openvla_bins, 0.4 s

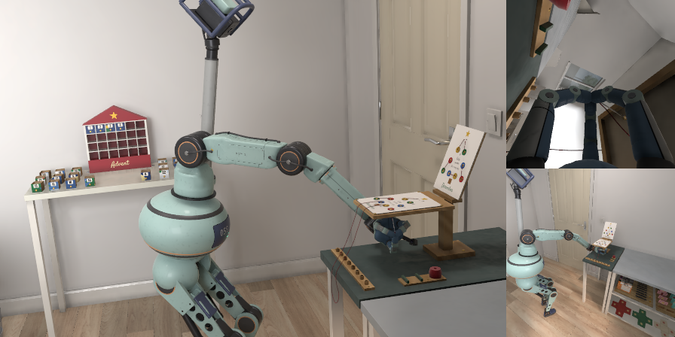R 402 191 1686, -2 6 -100, -7 -100 -6, 0, tips 0 -6 134, 6 4 135, -6 3 135. Base. Camera 1517, -7 -97 -24

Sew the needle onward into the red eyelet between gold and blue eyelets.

127 126 126 128 128 128 0 128 128 128 128 128 128 128 128 128 128 128 128
